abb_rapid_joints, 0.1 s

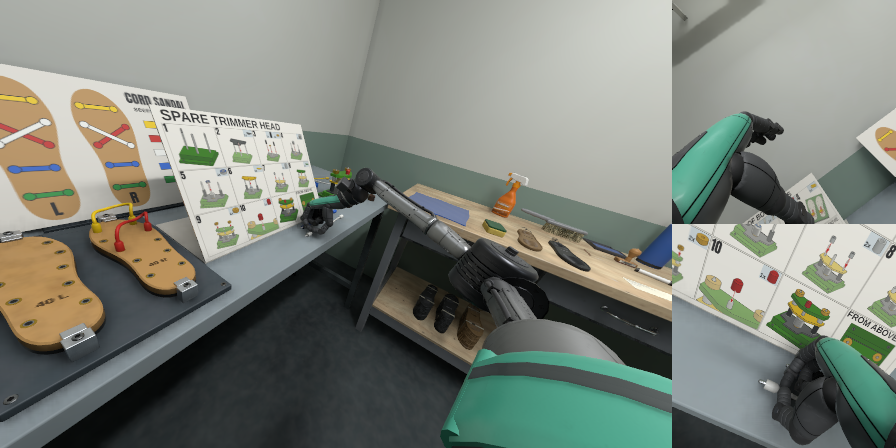R joints 92 72 -64 69 106 -67 -17, 619 -463 3, -6 24 -97, 97 24 0, 0, tips 18 39 105, 19 51 107, 6 43 73, -10 40 65, -21 39 59. L joints 149 65 -64 117 67 -85 49, 474 236 454, 76 1 -66, -66 0 -76, 96, tips 15 12 123, 21 -106 124, 4 -106 125, -13 -107 122, -28 -104 102. Torso joints 115. Base. Head -46 13. Camera 208 -67 323, 58 -69 -43, -68 -70 22
T_ROB_R: MoveAbsJ [92.1,72.2,-63.9,69.0,105.6,-67.2,-17.1], vmax, fine, tool0;
T_ROB_R: g_MoveTo 0.0;
T_ROB_R: Set_thumb [17.7,38.7,105.2];
T_ROB_R: Set_index [19.3,51.4,106.9];
T_ROB_R: Set_middle [6.1,43.0,73.4];
T_ROB_R: Set_ring [-9.6,40.4,65.2];
T_ROB_R: Set_little [-21.4,39.2,59.2];
T_ROB_L: MoveAbsJ [149.1,65.1,-63.6,116.8,67.2,-84.8,48.5], vmax, fine, tool0;
T_ROB_L: g_MoveTo 96.0;
T_ROB_L: Set_thumb [15.1,12.0,123.1];
T_ROB_L: Set_index [21.1,-105.7,124.2];
T_ROB_L: Set_middle [4.0,-106.2,125.3];
T_ROB_L: Set_ring [-12.5,-106.9,121.5];
T_ROB_L: Set_little [-28.1,-104.4,102.2];
Set_torso [114.7];
Set_base [0.0,0.0,0.0];
Set_head [-45.5,13.5];

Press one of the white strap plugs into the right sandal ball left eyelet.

T_ROB_R: MoveAbsJ [92.5,72.3,-63.7,69.3,105.3,-67.7,-16.6], vmax, fine, tool0;
T_ROB_R: Set_thumb [17.7,40.6,104.4];
T_ROB_R: Set_index [20.3,47.4,104.9];
T_ROB_R: Set_middle [6.0,43.1,71.2];
T_ROB_R: Set_ring [-9.6,40.4,62.5];
T_ROB_R: Set_little [-20.4,39.2,56.2];
Set_base [0.0,-0.3,0.0];
